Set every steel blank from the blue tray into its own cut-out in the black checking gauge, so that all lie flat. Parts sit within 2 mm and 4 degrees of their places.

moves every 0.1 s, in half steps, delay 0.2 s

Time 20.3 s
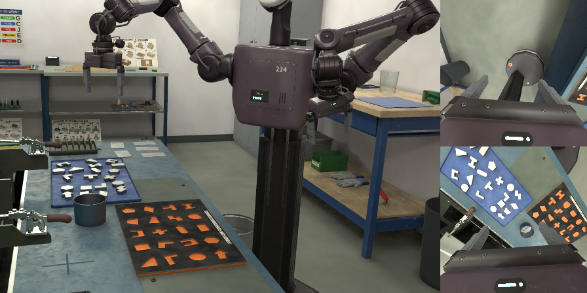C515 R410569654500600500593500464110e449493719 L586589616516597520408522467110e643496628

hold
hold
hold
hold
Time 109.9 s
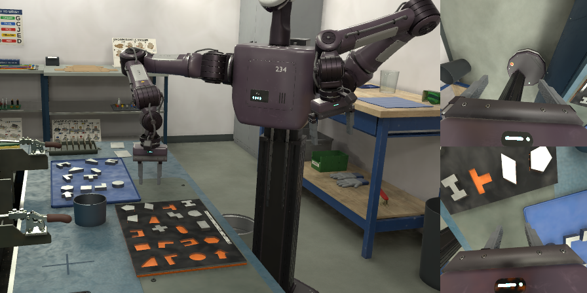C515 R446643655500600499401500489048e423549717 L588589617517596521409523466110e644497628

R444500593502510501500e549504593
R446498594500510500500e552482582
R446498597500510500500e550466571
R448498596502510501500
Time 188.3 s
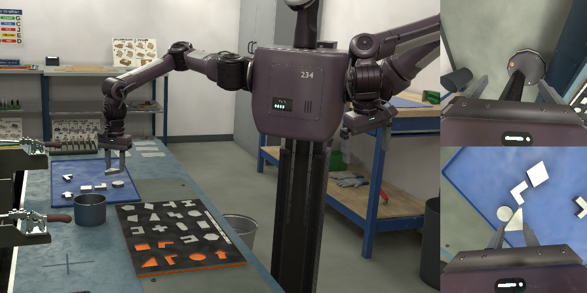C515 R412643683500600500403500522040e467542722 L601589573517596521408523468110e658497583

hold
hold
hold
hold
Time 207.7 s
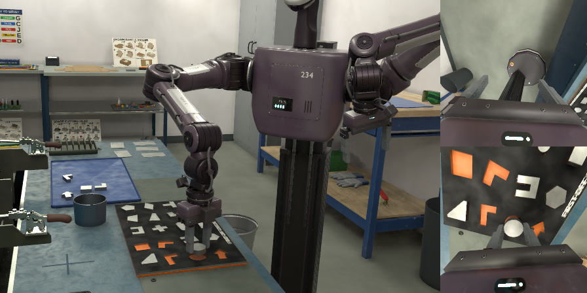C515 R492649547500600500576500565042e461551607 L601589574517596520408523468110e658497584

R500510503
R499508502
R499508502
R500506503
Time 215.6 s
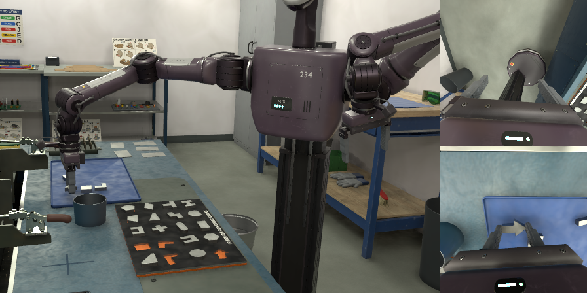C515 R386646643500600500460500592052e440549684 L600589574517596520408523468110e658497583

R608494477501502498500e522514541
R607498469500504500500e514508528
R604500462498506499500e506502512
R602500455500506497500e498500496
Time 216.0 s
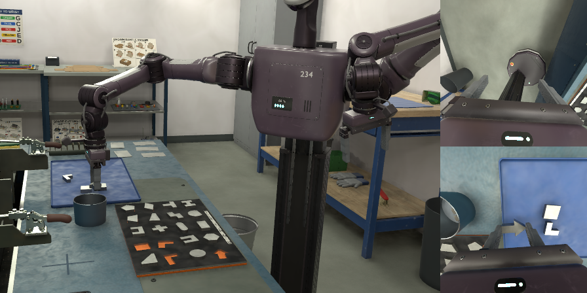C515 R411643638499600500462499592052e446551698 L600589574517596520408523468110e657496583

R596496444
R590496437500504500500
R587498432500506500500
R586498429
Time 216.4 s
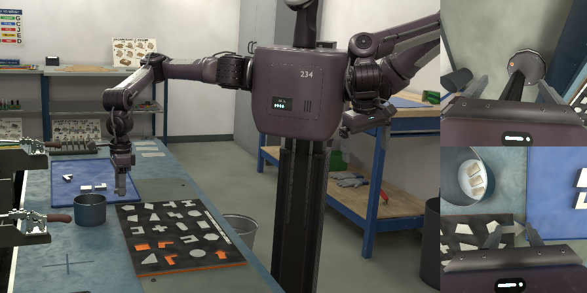C515 R429643628500600500464500593052e445551697 L601589574517596520408523468110e657496583

R583498427498504499500
R580498427498506499500
R580498425500506500500
R579496422500504500500e484486389 Le498500499
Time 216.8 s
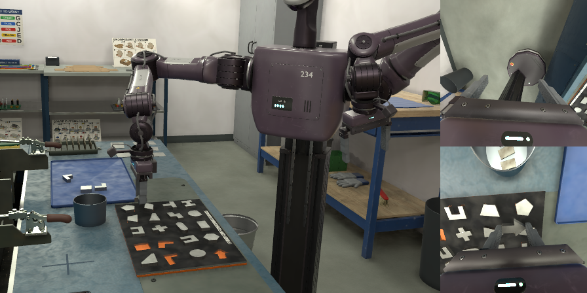C515 R448643613500600500468500595052e440549683 L600589574517596520408523468110e657496583

R578498423500504500500e494484386
R577496422500504500500
R577498422498504499500
R577498422498506499500
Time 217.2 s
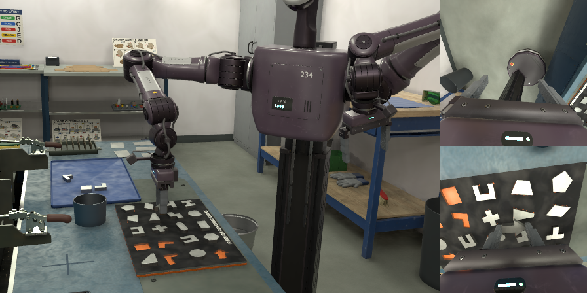C515 R465643595500600501472499596052e437546660 L601589574517596520408523468110e657496583

R575498424500506500500
R577496422500504500500e537498396
R577498422498504499500e549498399
R575498421498504499500
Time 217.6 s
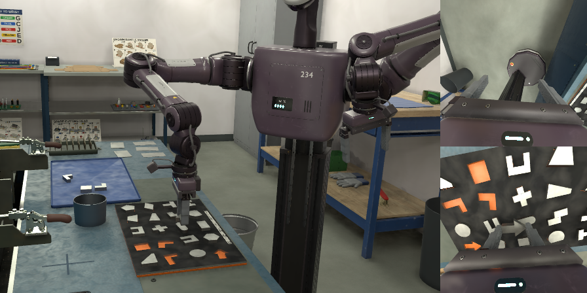C515 R482643578500600501476499597052e441546636 L601589574517596520408523468110e658497583

R574500423499504502500
R574504425499504502500e568502413
R563510437498504499500e565496431
R545516451498504499500e552498449
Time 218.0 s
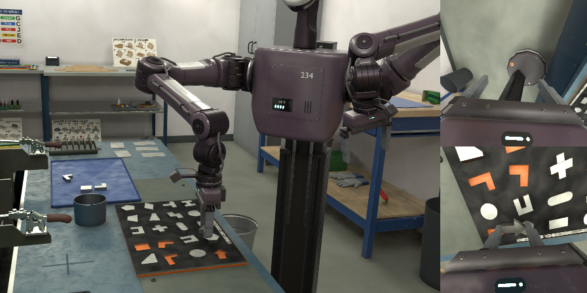C515 R501644559500600501479499598052e457547610 L601589574517596520408523468110e658497584

R524520473e532508469
R508520493e513514485
R499512502
hold
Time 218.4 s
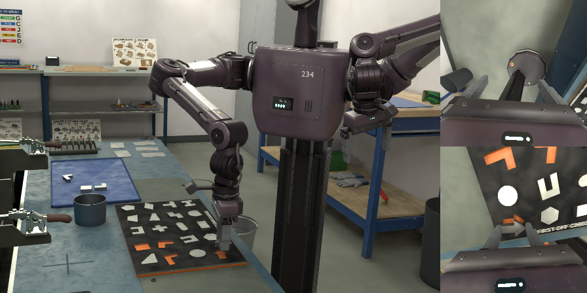C515 R508647551500600501481499598052e465547603 L601589574517596521408523468110e658496583

hold
hold
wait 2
R498498503
hold
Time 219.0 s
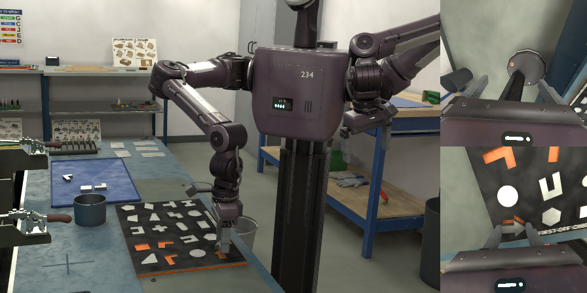C515 R508649551500600500481500598052e465548603 L601589574517596521408523468110e658497584

R498498503
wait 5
R500506503
R500514503
R499516504
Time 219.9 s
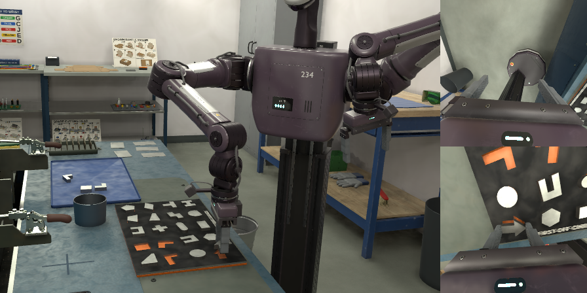C515 R507649551500600500481500598052e465548603 L601589574517596520408523468110e658497584

R500512503
R500510503
R499508502
R499504502
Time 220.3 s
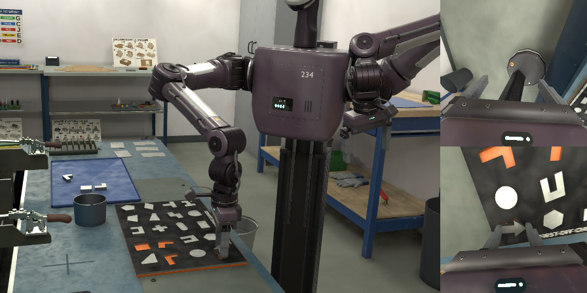C515 R508652552500600500481500598052e466550603 L601589574517596520408523468110e658497584

hold
hold
R499502502500500500510
R499502502500500500508
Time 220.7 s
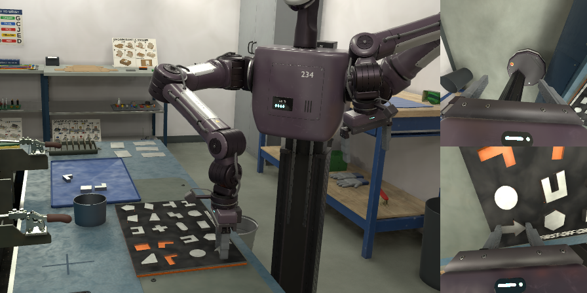C515 R507653552500600500481500598052e466550603 L601589574517596520408523468110e658497584

hold
hold
hold
hold
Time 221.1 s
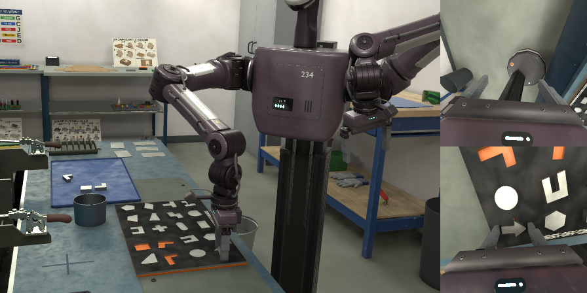C515 R507653552500600500481500598060e466551603 L601589574517596521408523468110e658497583

hold
hold
R500484503
R495468506
R477458525
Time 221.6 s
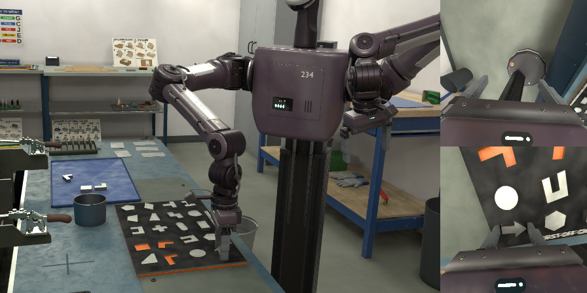C515 R507653552500600500481500598060e466551603 L601589574517596520408523468110e658497584

R455458549500498500497
R436468564
R426482575
R422492577500500500496e446484577
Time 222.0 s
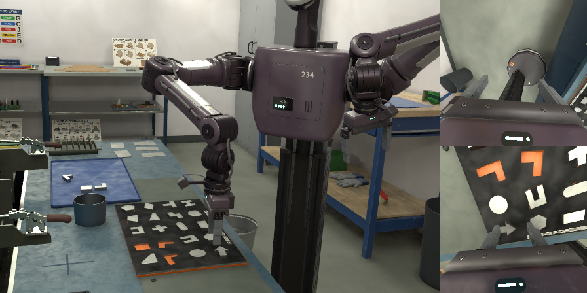C515 R498644560500600500480500598060e455545613 L601589574517596521408523468110e658497584

R423496575500500500497e449486584
R426498575 Le495498496
R426500577
R425500576502498501500
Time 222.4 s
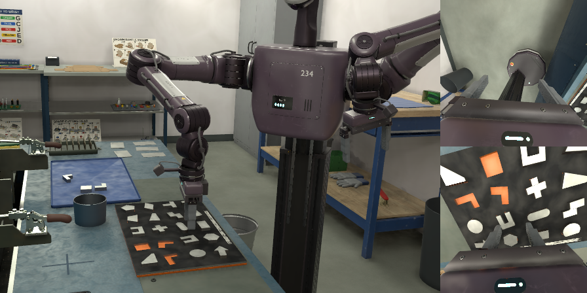C515 R481643576500600499480501598053e443543632 L601589574517596520408523468110e658496583

R424498573e478494591
R425500576
R426498575500500500496
R425498576
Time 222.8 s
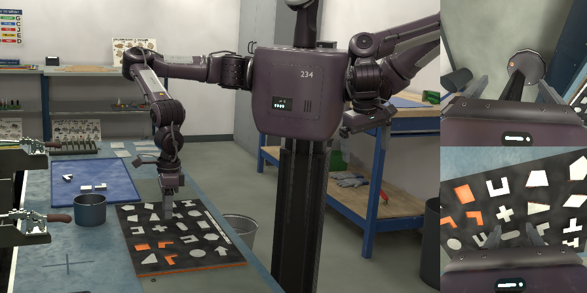C515 R464643593500600500479500598053e437543655 L601589574517596520408523468110e658496583

R426500577502500501495
R426500575
R426498575500498500500
R426498575
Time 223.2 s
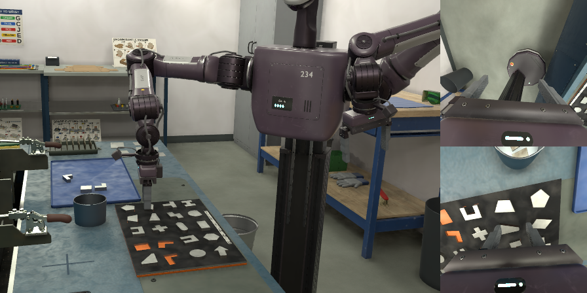C515 R447643609500600500479500598048e438547677 L601589574517596520408523468110e658496583

R427498576
R427498573
R428498571502500501500
R428498571
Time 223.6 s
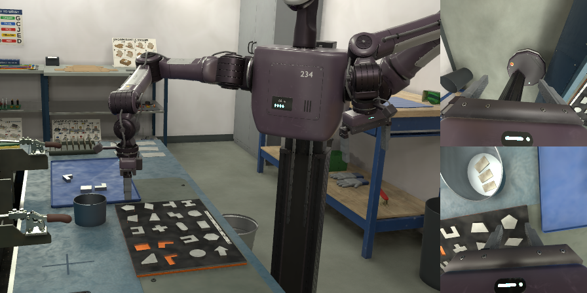C515 R430643625501600500478501598048e444550694 L600589574517596520408523468110e658496583

R430500573
R429498574
R426498575
R426500575
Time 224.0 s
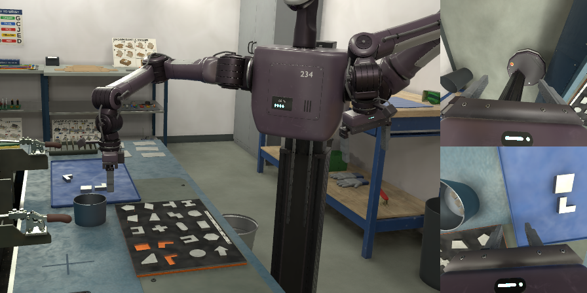C515 R413643641500600500478500598048e448551701 L600589574517596520408523468110e657496583

R427502573500498503500
R433508568
R442516559
R463522537500500500500
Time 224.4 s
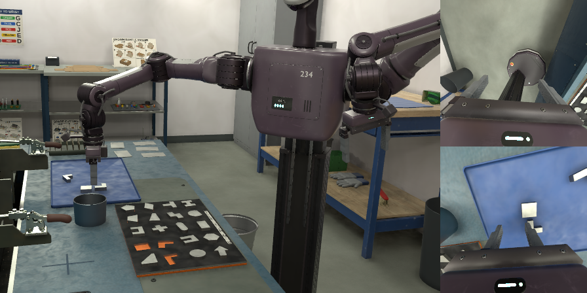C515 R398644655500600500477500597048e449551703 L600589574517596520408523468110e657496583

R484524518
R498514506
hold
hold
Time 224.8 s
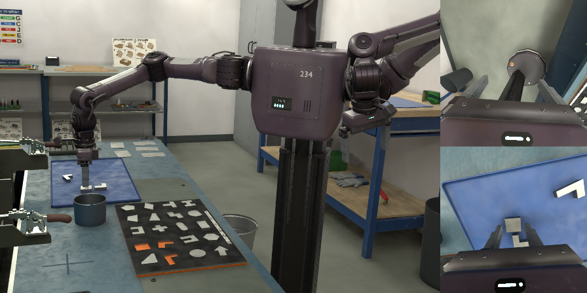C515 R391649662501600500477500597048e447550700 L600589574517596520408523468110e658496583

R502498501
R502500501
R503508500
R504516501
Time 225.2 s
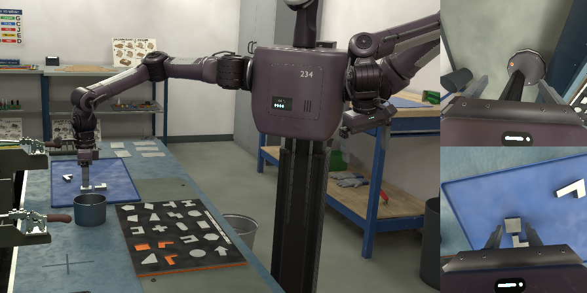C515 R391649662500600500477500597048e447550700 L601589574517596520408523468110e658496583

R504516501
R503514502500500500460
R503508500500500500460
R503502500500500500460
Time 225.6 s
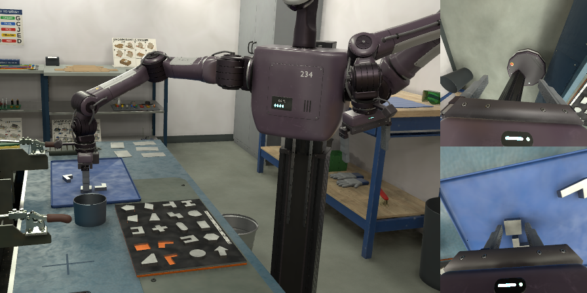C515 R391653662500600500477500597048e446550699 L600589574517596520408523468110e658496583

hold
hold
R502498501499500502460
hold
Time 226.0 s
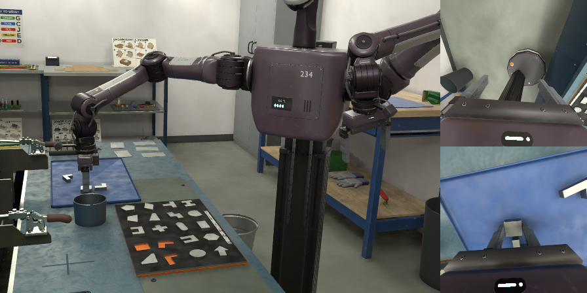C515 R391654662501600500477500597037e446550698 L600589574517596520408523468110e658496583

hold
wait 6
R504498501
R506498499
hold
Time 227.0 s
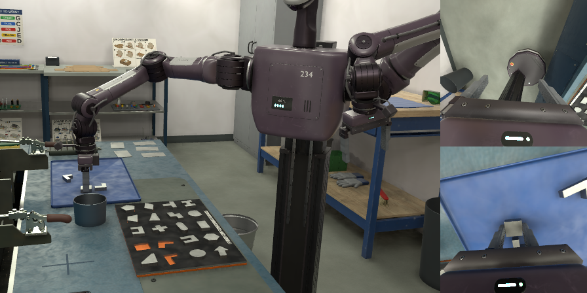C515 R391654662500600500477500597037e446550699 L600589574517596520408523468110e657496583

R502498501500500500500
R502498501
R502496501
R503480500
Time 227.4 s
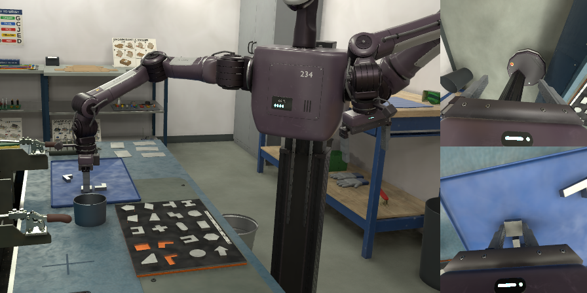C515 R392654662500600500477500597037e446550699 L600589574517596520408523468110e658496583

R507462498e509506514
R523450485e512508521
R545448469e512500521
R565464448500498500500e506494512
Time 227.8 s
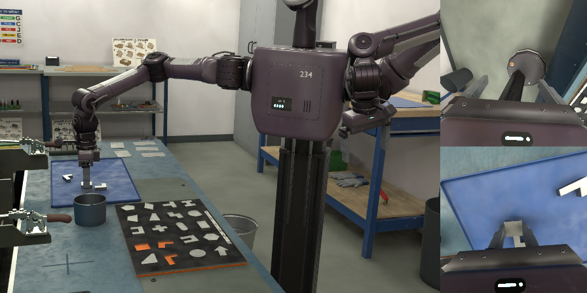C515 R393649661500600500477500597037e447550701 L600589574517596520408523468110e658497583

R578486431500496500500
R581498423500496500500
R578498421501496498500
R578498421500496497500
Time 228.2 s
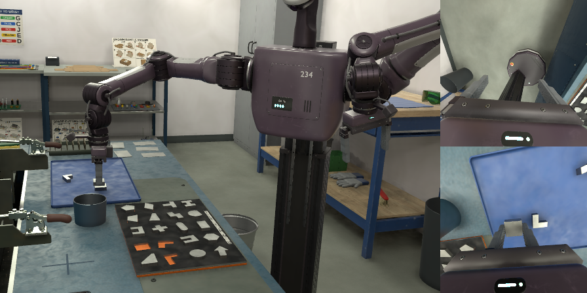C515 R409643646499600500475500597037e449550704 L601589574517596520408523468110e657497583

R577498418498496499500
R575498418500496500500
R570496415500496500500
R563496410500494500500
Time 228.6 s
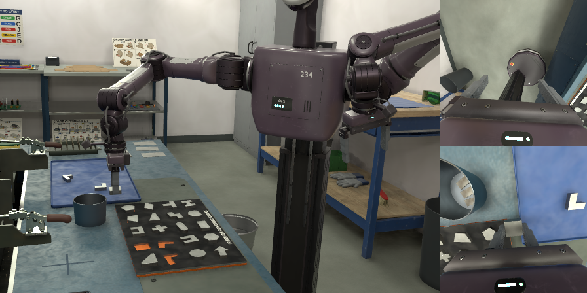C515 R426643628500600500472500596037e444549695 L600589574517596520408523468110e657497583

R560498408
R555498404498496499500e472494406
R549496402498496499500e480488399 Le496498495
R543496397499496502500e487490392
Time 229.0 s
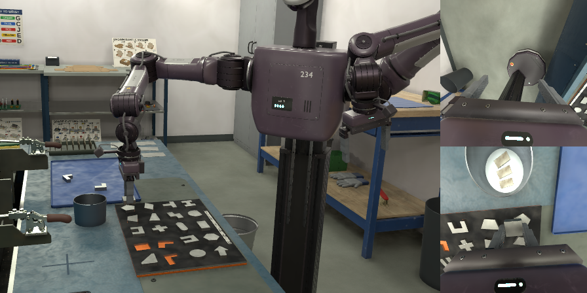C515 R438643611500600501469499595037e439549682 L600589574517596520408523468110e657497583

R538496397499496502500e497496389
R534496396500494500500e505496388
R531498394
R528500394499496502500
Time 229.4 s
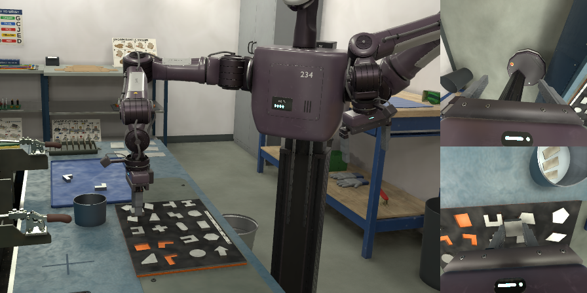C515 R448643585500600501465499594037e437547652 L600589574517596520408523468110e658497583

R527504398497496500500
R524508413497496500500
R520514433500496500500
R511518461
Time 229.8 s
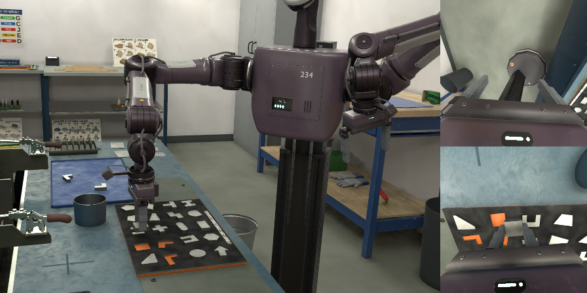C515 R454645563500600500463500593037e444548631 L601589574517596520408523468110e658497583

R505520486
hold
R500500503
R500498503
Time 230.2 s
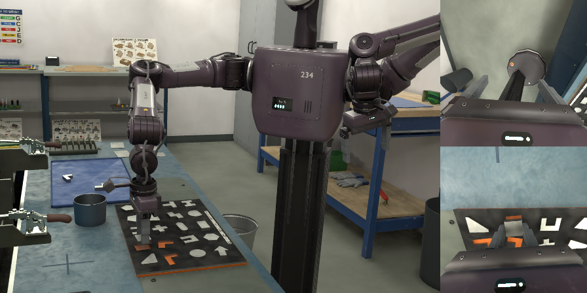C515 R455649557500600501462499592037e447550624 L601589574517596520408523468110e658497583

hold
hold
hold
hold
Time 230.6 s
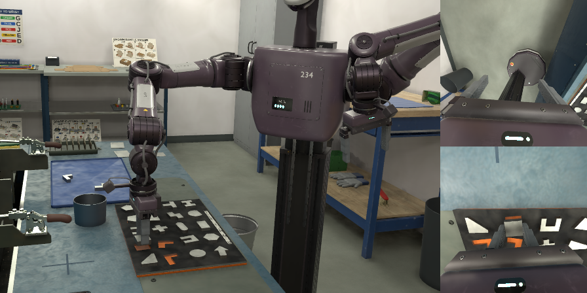C515 R455649557500600501462500592037e447551625 L601589574517596520408523468110e658497583

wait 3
R500504503
R500512503
R500514503
R502510501
R502508501
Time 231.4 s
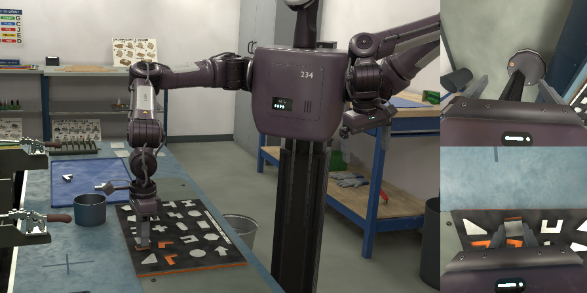C515 R455651557500600501462500592037e447551624 L601589574517596520408523468110e658497583

R502508501
hold
R500500503
hold
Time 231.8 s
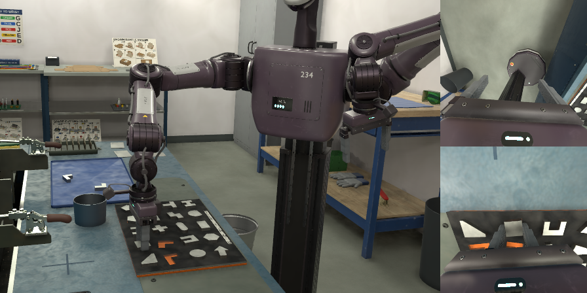C515 R455653557500600500462500592037e447553624 L601589574517596520408523468110e658497583

hold
R500500503500500500510
R500500503500500500507
hold
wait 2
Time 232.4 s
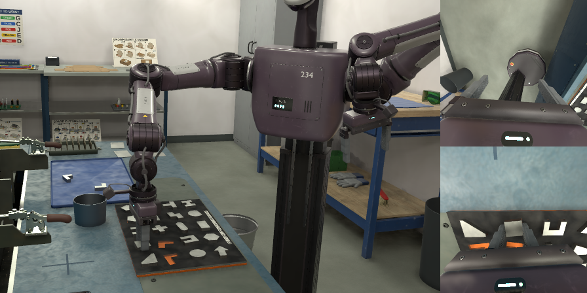C515 R455653557500600500462500592040e447553624 L601589574517596520408523468110e658497583

hold
R502498501
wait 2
R500482503
R500466507500502500500
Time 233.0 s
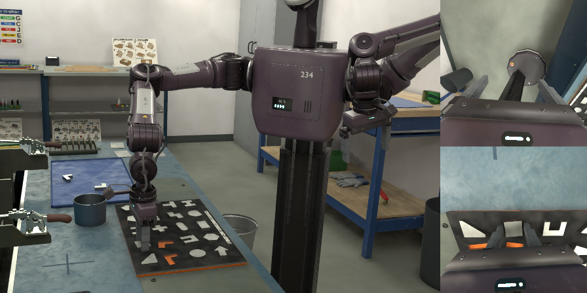C515 R455653557500600500462500592044e447553624 L601589574517596520408523468110e658497583

R496458532500512500500e483478530
R492458561500524500496e474478560
R488468585500532500500e466488577
R485482595500536500494e471496588
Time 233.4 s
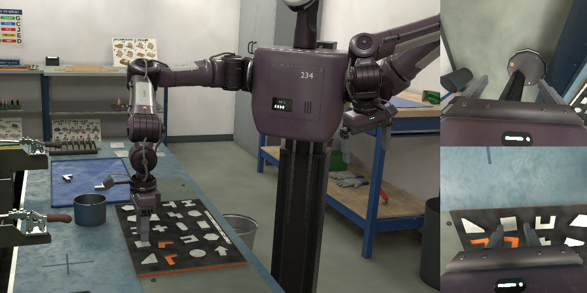C515 R454645564500600500471500596044e443549632 L601589574517596521408523468110e658497584

R485494598500538500500e475500588
R486496597500538500497
R485498598500536500500
R483500599501536498500
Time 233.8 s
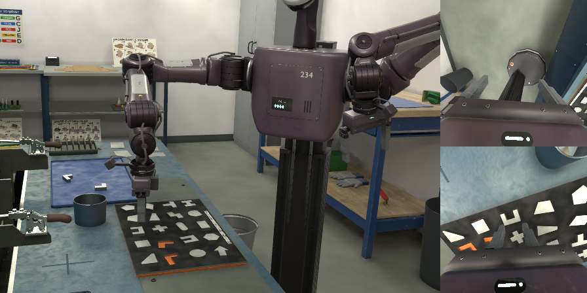C515 R450643585500600499499501600035e437548653 L601589574517596520408523468110e658497583

R479498596501536498500
R473498594502536501495
R469498594502538501500
R467500592500538500500
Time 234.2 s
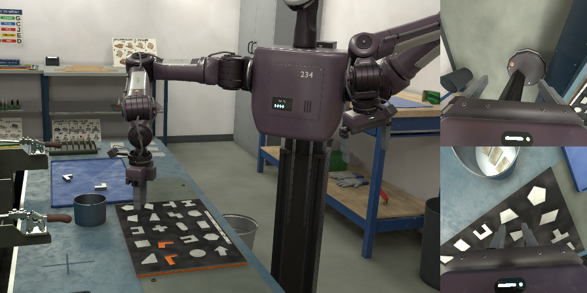C515 R446643604500600500523500597030e437549670 L601589574517596521408523468110e658497583

R464500590500536500500
R460498589500536500496
R455498586500536500500
R453498585500536500500e538506560
